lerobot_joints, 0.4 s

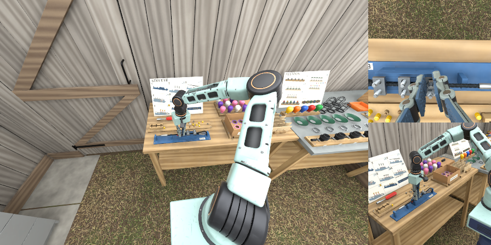R joints 36 64 67 106 -69 63 44, 508 85 82, 1 0 -100, -26 97 0, 14. Torso joints 439. Base. Camera -1 125 725, 68 -8 -73, -12 -99 0
{"j1.pos": 36.1, "j2.pos": 63.6, "j3.pos": 66.8, "j4.pos": 105.6, "j5.pos": -68.6, "j6.pos": 62.6, "j7.pos": 43.8, "grip.pos": 10, "t1.pos": 438.6, "forward.pos": 0.0, "left.pos": 0.0, "turn_left.pos": 0.0}

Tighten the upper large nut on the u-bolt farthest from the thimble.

{"j1.pos": 32.5, "j2.pos": 58.7, "j3.pos": 61.1, "j4.pos": 104.9, "j5.pos": -62.5, "j6.pos": 57.3, "j7.pos": 91.3, "grip.pos": 6, "t1.pos": 437.4, "forward.pos": 0.0, "left.pos": 0.0, "turn_left.pos": 0.0}
